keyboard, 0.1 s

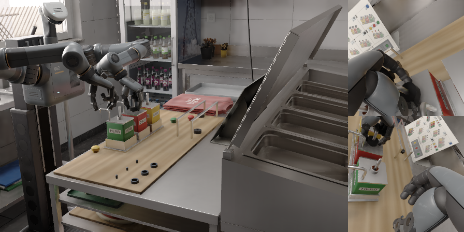R -277 416 1426, -3 100 -1, 88 3 48, 36, tips 17 21 124, 26 73 125, 6 73 125, -13 40 66. L -186 492 1669, -1 100 1, -97 -1 23, 19, tips 17 -21 123, 26 -69 125, 6 -44 73, -13 -40 64. Base. Camera 649, -1 31 95, 100 2 0

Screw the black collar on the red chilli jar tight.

L> e10 x15 middle 0 0 -1 ring 0 0 -2
